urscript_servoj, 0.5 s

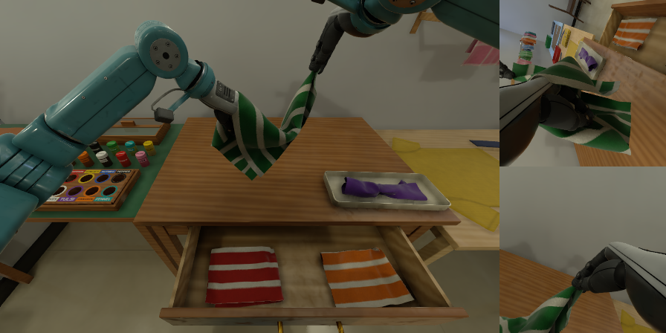R joints 122 38 -81 100 60 -81 81, 616 -142 1203, 38 21 -90, 91 -24 33, 0, tips 13 49 123, 21 48 125, 2 50 127. L joints 92 24 -57 91 78 -77 -37, 578 38 1067, 45 4 -89, 0 100 4, 0, tips 15 -44 125, 22 -52 126, 3 -45 125. Torso joints 247. Base. Head 0 42. Camera 177 0 1308, 74 0 -67, 0 -100 0
servoj([2.1258, 0.6596, -1.4067, 1.7495, 1.0439, -1.4058, 1.4089]) # right
rq_move(255) # right
set_thumb([0.013, 0.049, 0.123]) # right
set_index([0.021, 0.048, 0.125]) # right
set_middle([0.002, 0.050, 0.127]) # right
servoj([1.6038, 0.4166, -0.9956, 1.5968, 1.3660, -1.3473, -0.6427]) # left
rq_move(255) # left
set_thumb([0.015, -0.044, 0.125]) # left
set_index([0.022, -0.052, 0.126]) # left
set_middle([0.003, -0.045, 0.125]) # left
set_torso([0.247])
set_base([0.000, 0.000, 0.0000])
set_head([0.0010, 0.7343])

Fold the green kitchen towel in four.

servoj([1.9538, 0.7821, -1.3708, 1.8599, 1.0255, -1.1947, 1.4420]) # right
set_thumb([0.019, 0.077, 0.110]) # right
set_index([0.019, 0.029, 0.115]) # right
set_middle([0.005, 0.037, 0.119]) # right
servoj([1.7726, 0.3683, -0.9513, 1.3571, 1.6138, -1.6381, -0.9572]) # left
set_thumb([0.019, -0.074, 0.110]) # left
set_index([0.019, -0.031, 0.116]) # left
set_middle([0.006, -0.037, 0.119]) # left
